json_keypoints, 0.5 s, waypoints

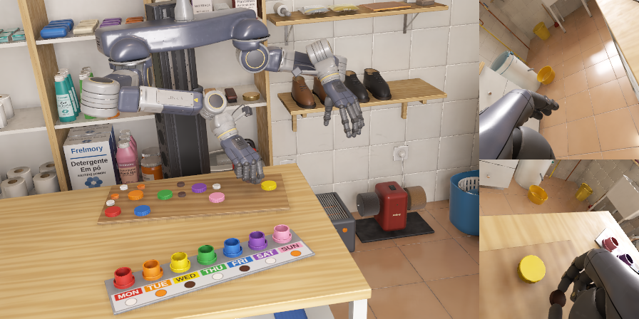R 484 -40 31, 0 0 -100, 97 24 0, 8, tips 18 29 107, 18 61 109, 7 44 68, -10 40 60, -21 40 54. L 463 279 112, 0 0 -100, -100 1 0, 96, tips 15 12 123, 21 -106 124, 4 -106 125, -13 -107 122, -28 -104 102. Base. Camera 1666 -649 691, -82 41 -40, 47 88 -7
{"right": {"points": [483.6, -39.7, 150.5, 469.7, -43.3, 30.5, 497.3, -36.5, 30.5], "thumb": [18.0, 28.9, 106.9], "index": [17.9, 60.8, 108.5], "middle": [6.7, 43.9, 67.9], "ring": [-9.6, 39.7, 60.3], "little": [-21.0, 39.6, 54.3]}, "left": {"points": [463.0, 279.3, 232.4, 404.6, 279.8, 112.5, 520.6, 279.1, 112.2], "thumb": [15.1, 12.0, 123.1], "index": [21.1, -105.7, 124.2], "middle": [4.0, -106.2, 125.3], "ring": [-12.5, -106.9, 121.5], "little": [-28.1, -104.4, 102.2]}, "base": [0.0, 0.0, 0.000]}

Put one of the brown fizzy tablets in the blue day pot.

{"right": {"points": [573.5, -106.0, 167.6, 563.9, -108.5, 47.6, 583.6, -104.9, 47.6], "thumb": [17.6, 32.0, 104.8], "index": [19.3, 52.6, 105.0], "middle": [6.7, 43.9, 63.9], "ring": [-9.5, 40.7, 57.3], "little": [-21.0, 40.6, 51.6]}, "left": {"points": [463.3, 278.7, 232.3, 404.9, 279.2, 112.5, 520.9, 278.6, 112.1]}}
